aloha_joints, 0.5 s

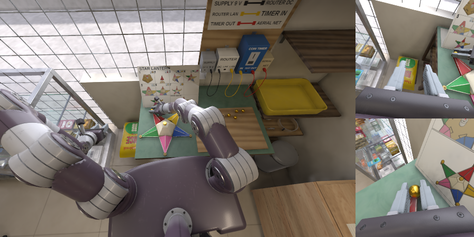R joints -16 82 36 29 108 33 41, 603 85 28, 44 66 -60, 84 -55 1, 25. L joints 43 37 27 124 -44 -57 173, 417 345 200, 78 -7 -62, -9 -100 0, 40. Torso joints 806. Base. Camera 6 -9 886, 50 -8 -86, -16 -99 0
[0.752, 0.653, 0.473, 2.157, -0.773, -0.997, 3.020, 0.42, -0.274, 1.425, 0.624, 0.504, 1.888, 0.579, 0.707, 0.27, 0.806, 0.000, 0.000, 0.000]

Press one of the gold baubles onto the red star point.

[0.750, 0.651, 0.472, 2.158, -0.771, -0.995, 3.022, 0.42, -0.274, 1.453, 0.613, 0.494, 1.883, 0.572, 0.708, 0.21, 0.806, 0.000, 0.000, 0.000]
